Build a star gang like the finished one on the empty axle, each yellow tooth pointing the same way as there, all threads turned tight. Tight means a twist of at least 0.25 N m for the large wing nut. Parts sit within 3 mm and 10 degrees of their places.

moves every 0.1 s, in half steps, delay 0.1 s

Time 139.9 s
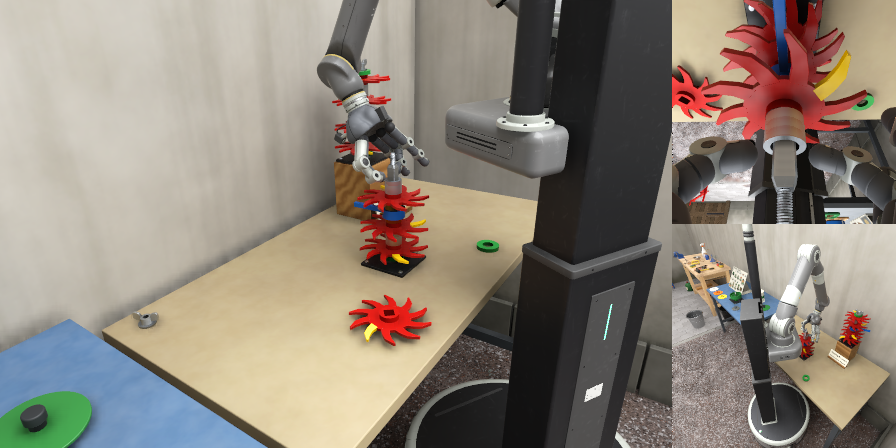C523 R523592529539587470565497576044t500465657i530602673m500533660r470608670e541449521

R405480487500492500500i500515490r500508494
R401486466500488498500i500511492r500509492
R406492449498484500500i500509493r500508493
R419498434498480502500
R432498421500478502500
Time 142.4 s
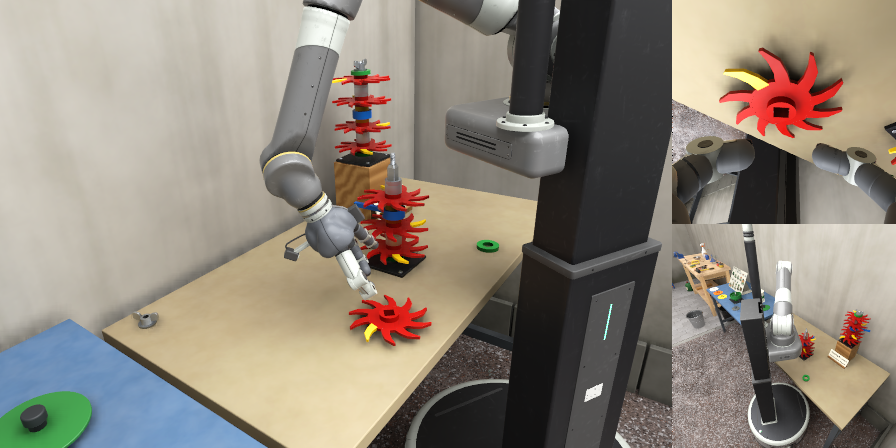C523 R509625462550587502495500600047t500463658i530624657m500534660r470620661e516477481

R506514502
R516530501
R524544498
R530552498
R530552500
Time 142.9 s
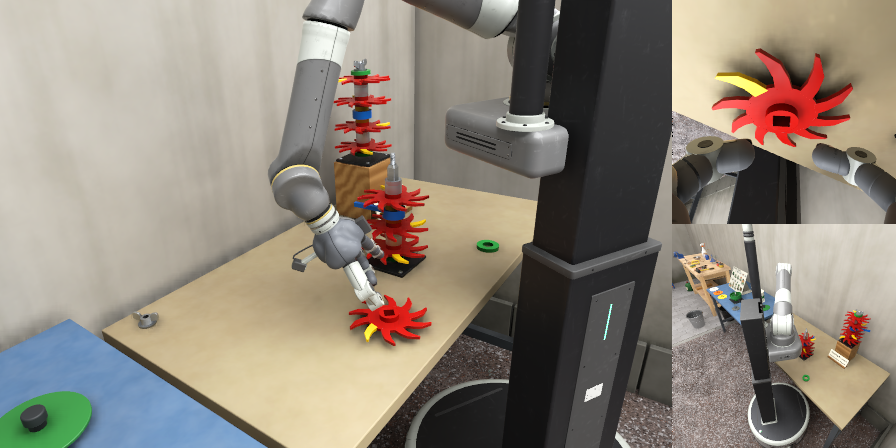C523 R514634461550587502495500600047t500463658i530624657m500534660r470620661e513483479

R528546502
R520534502
R512522501
R506510500
hold
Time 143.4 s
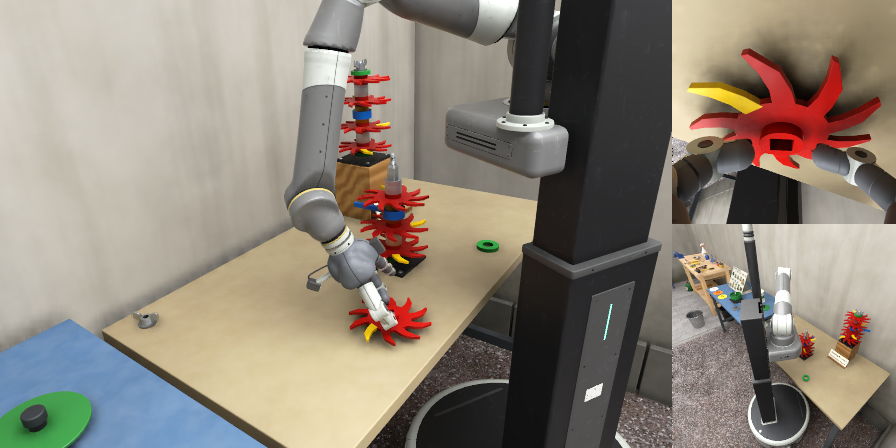C523 R519642462550587502495500600047t500463658i530624657m500534660r470620661e511489478

R500498500500498500500
hold
hold
R502502500t500503500m500496500r500505495
R502504500t500504500m500495500
Rm500495500
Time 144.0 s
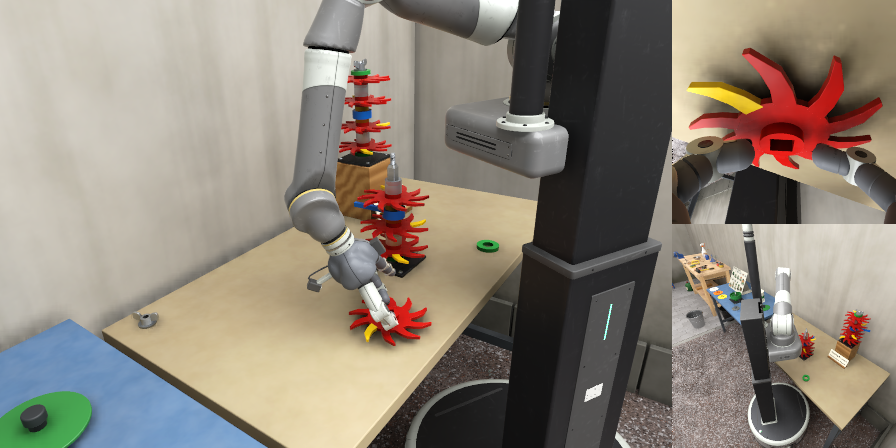C523 R519642462550587503494500600046t500464658i530624657m500533660r470620661e511489478

Rt500505500m500495500
R502500502t500506500m500495500
Rm500495500
Rt500499500m500495500
Rm500499500
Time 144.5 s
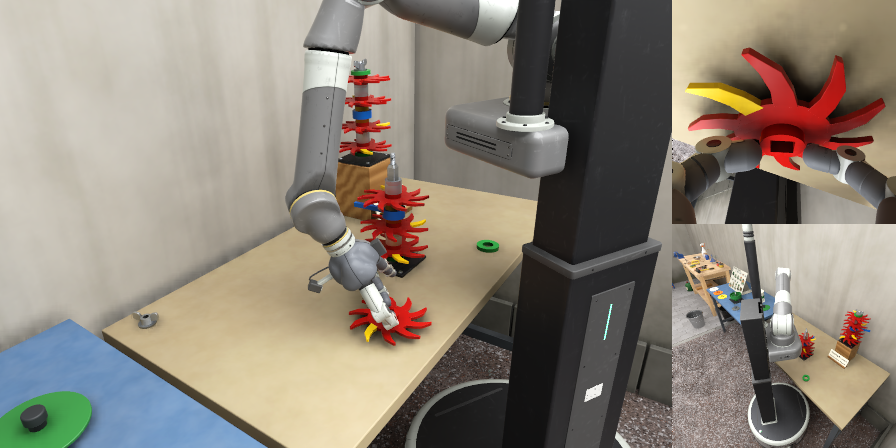C523 R519642462550587503494500600032t500469658i530624657m500525661r470619662e511489478

R500500500t500506497i500497502m500489495r500503497
Rt500514494i500494505m500479489r500500499
Rt500520490i500492506m500470482r500496503
Ri500492506r500495504
Rt500521490i500492506r500496503
Ri500492505m500469481r500497502
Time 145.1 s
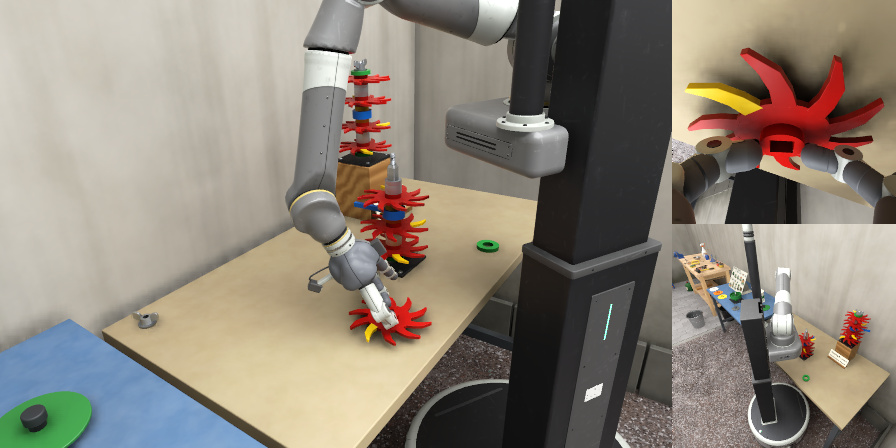C523 R519642462550587502494501600031t500470658i530615664m500524661r470611668e511489478

R500498500i500492505
R500496500i500492505r500499500
R500492500t500520489i500492505
R500482500i500492505
R500470500i500491504r500504497
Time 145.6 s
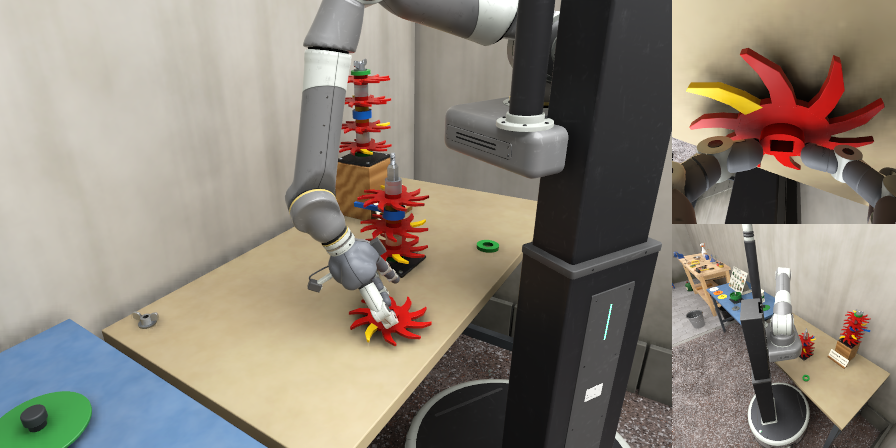C523 R519642462550587503494500600031t500470660i530603672m500524661r470603673e511487478

R500450500
R498428502502502500500
R492410505500504500500
R491402509500508500500
R485400513500512500500
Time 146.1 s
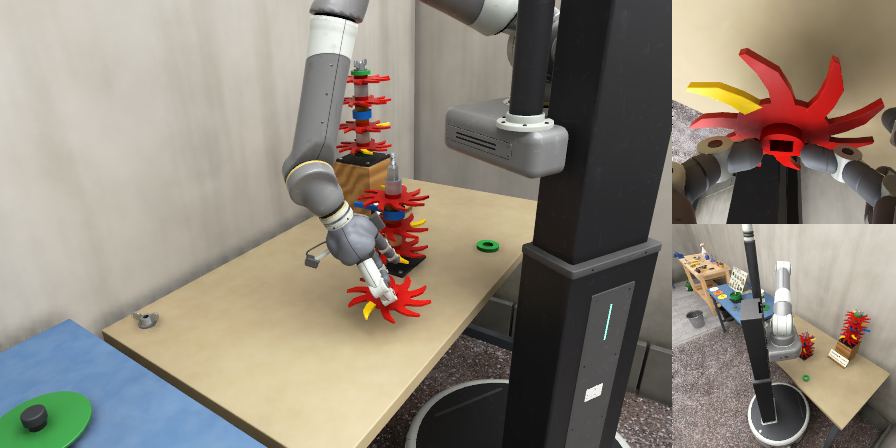C523 R518624462549587502497500600031t500470660i530595676m500524661r470602674e519471481

R479402516500512498500e539438535
R471404520500514498500
R462408527500516498500
R456416533500516498500
R451424540500516498500
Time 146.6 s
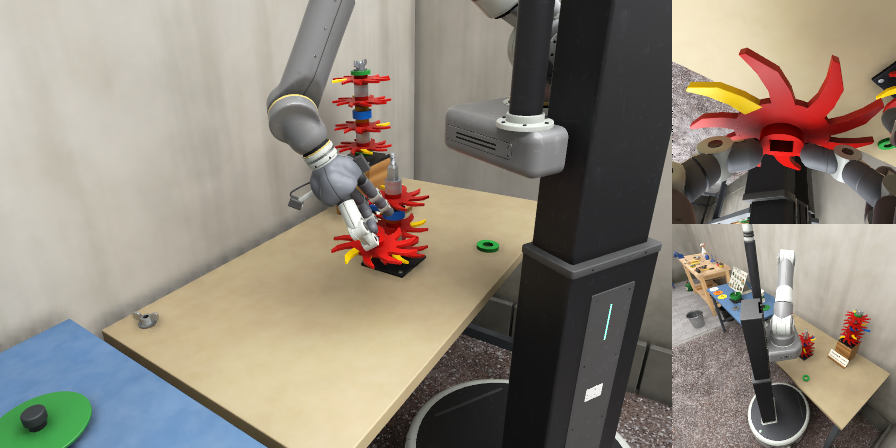C523 R510598468549587495510500599031t500470660i530595676m500524661r470602674e530455490

R443430546500518500500
R442434553500520500500
R444438556500520498500
R449440562500518500500
R461442569500518500500
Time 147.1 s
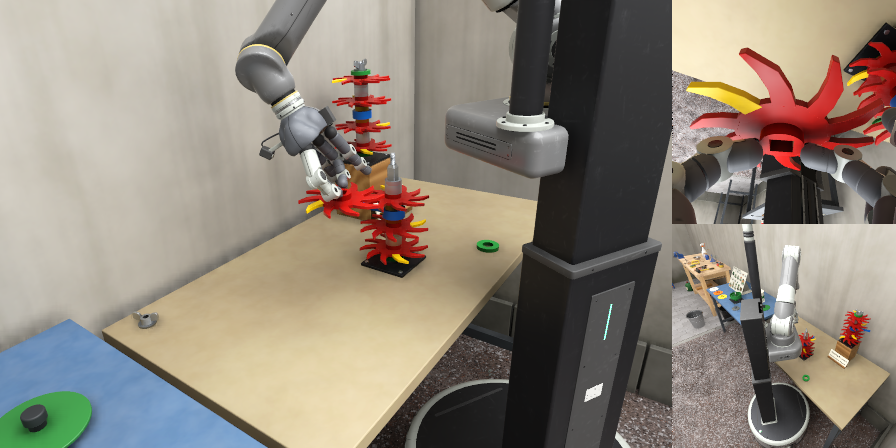C523 R495579482548587486528500596031t500470660i530595676m500524661r470602674e534451499

R480442576500520500500
R512446577500520500500
R540454575500518500500
R562466569500516500500
R573476565500516500500
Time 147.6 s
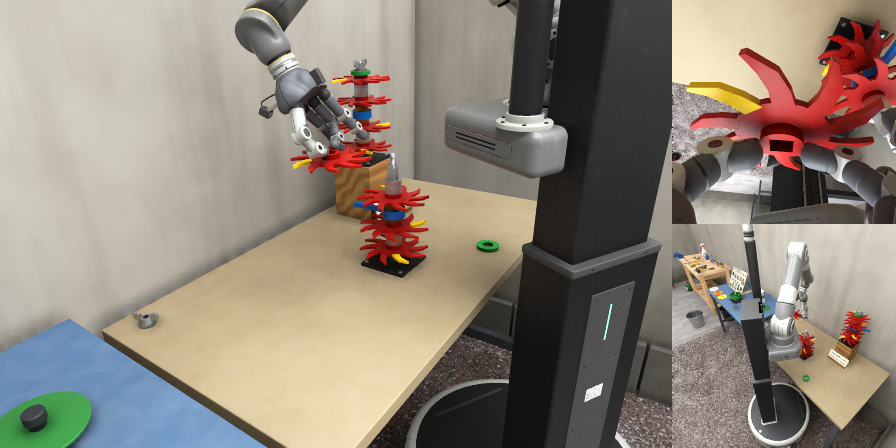C523 R497566502544587477546500589031t500470660i530595676m500524661r470602674e544443508

R577486562502516498500
R579492562502514498500
R577500560500512498500
R573504557500510500500
R562508547502508500500
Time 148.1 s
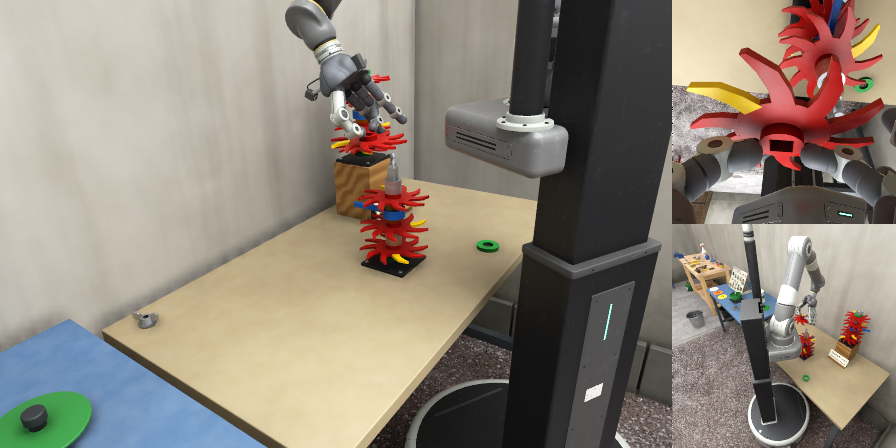C523 R518564519541587471558500582031t500470660i530595676m500524661r470602674e557436512

R551510536
R534508525
R519504517500500498500t500521487i500499501m500470482
hold
hold
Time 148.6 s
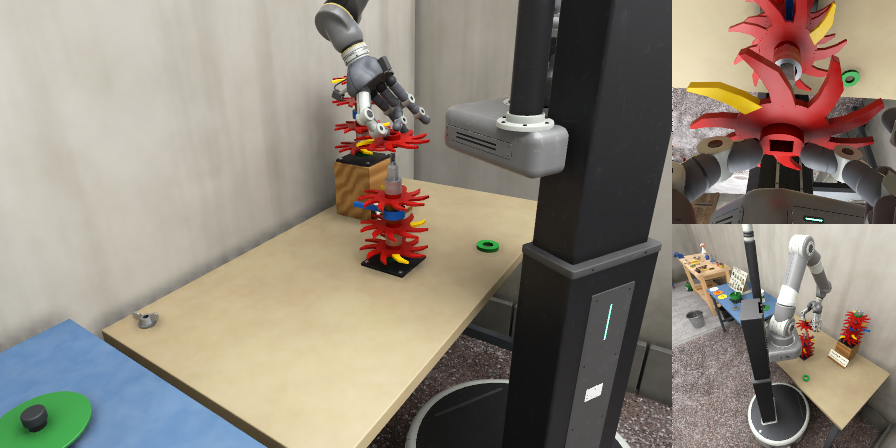C523 R529567527540586470560500580031t500470660i530595676m500524661r470602674e560436514

R500496500
hold
R500498500
R500504502498502502500
R500512502496504502500
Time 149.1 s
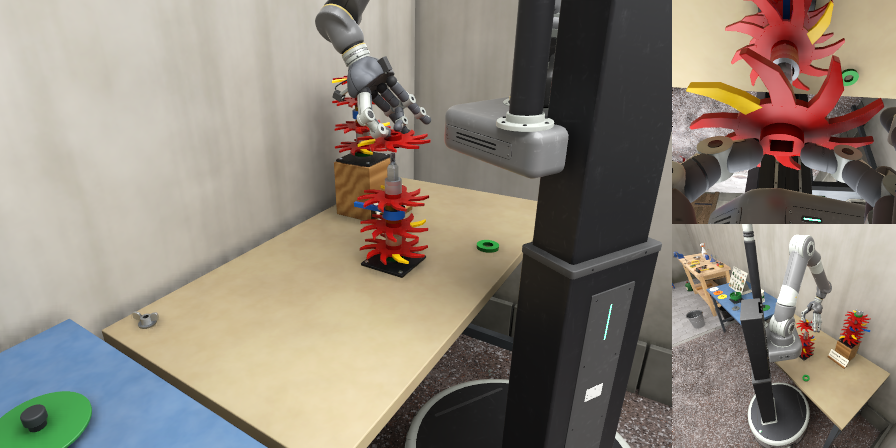C523 R528568527540587470560500580031t500470660i530594676m500524661r470602674e559436515

R500518502496502502500
R500524500
R500526500
R500524500
R500524500
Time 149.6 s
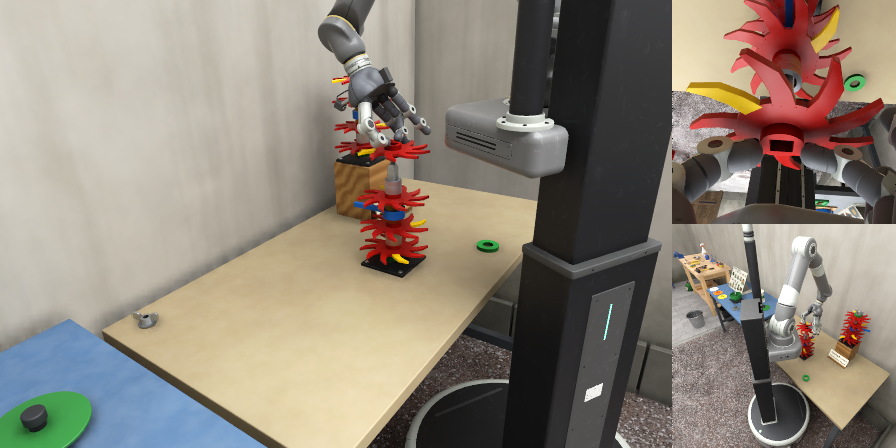C523 R528575527539586467561502579031t500470660i530594677m500524661r470602674e555439517

R500524500
R500520500
R500516500
R500516500
R500516500
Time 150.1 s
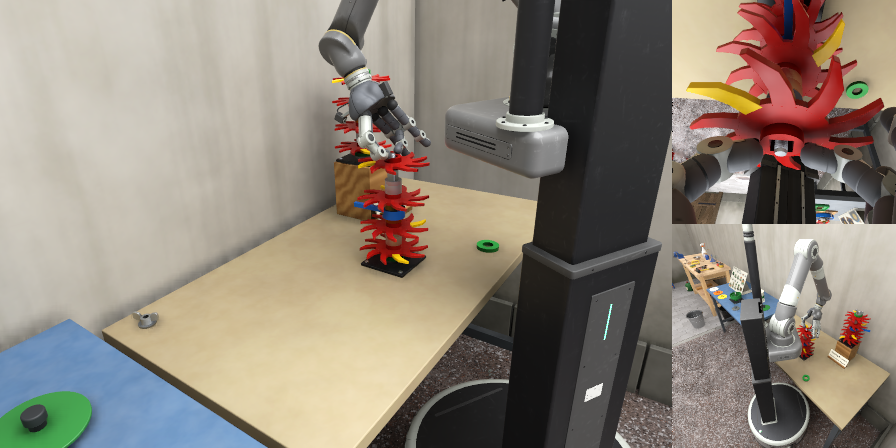C523 R529581527539586467561502579031t500470660i530594677m500524661r470602674e550442519

R500516500
R500516500
R500514502
R500510502
R500504500
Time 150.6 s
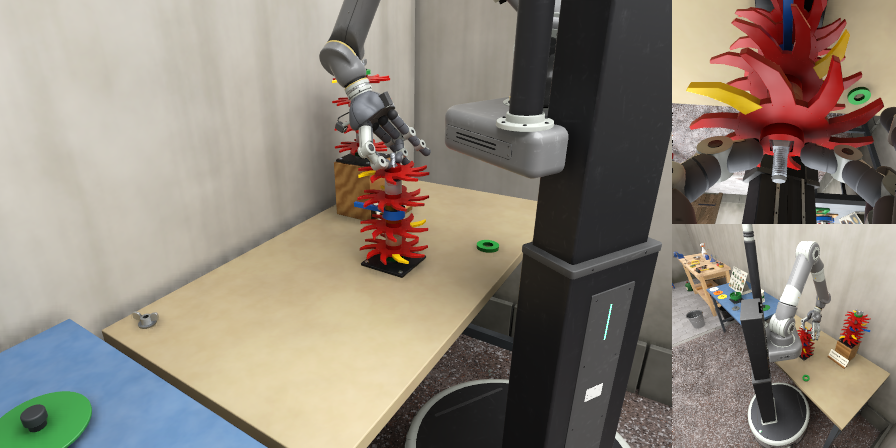C523 R528587527539586467561502579031t500470660i530594677m500524661r470602674e547444521

hold
hold
R502498500t500511494m500484492r500503498
Rt500500499m500499500r500501500
R500494500t500498500m500501500
R500490500t500497500m500503500r500501499
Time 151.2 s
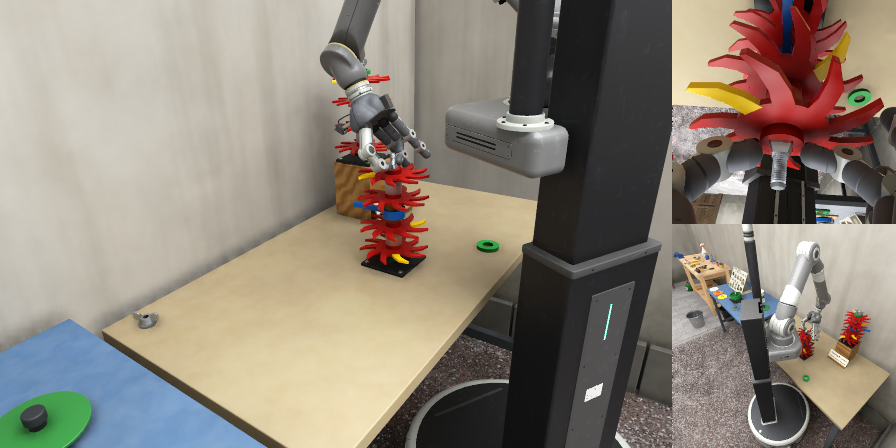C523 R528587527539586468561502579031t500470659i530594677m500524661r470602674e547444521

R500482500t500496500m500505500
R500474502t500492500i500513494m500511499r500510494
R498452502t500490506i500517491m500515509r500515490
R498432504t500492508i500517490
R505416510500502500500t500495506i500515490r500513490
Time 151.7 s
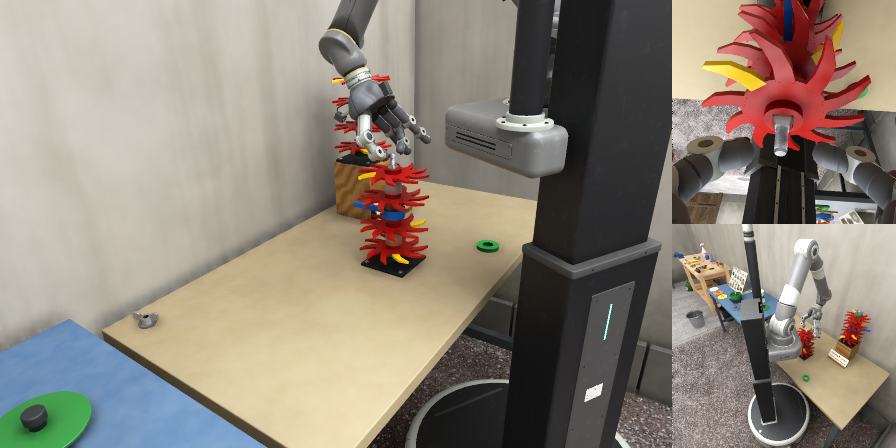C523 R528576528538587468561502579058t500459664i530610669m500540668r470612667e554439518

R517414515500506498500i500514489
R548450526500508498500r500509493
R579496536500510498500i500505496m500499500
R589528537500514498500t500501499i500503497r500503497
R587544537500516498500t500500499i500505496r500502498
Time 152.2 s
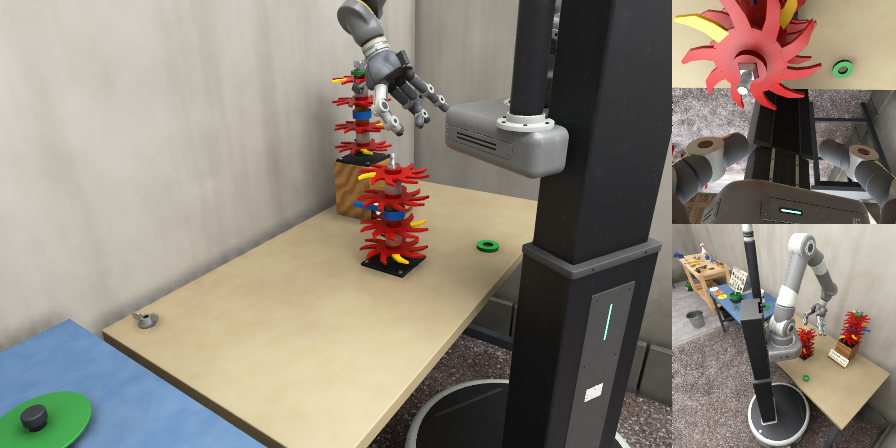C523 R543567535535587465568502573061t500457668i530622659m500541670r470623658e568433517

R585550536500516498500t500499500
R583552532502516498500r500501499
R583554532504518498500
R581556532504518498500
R579562530502518498500
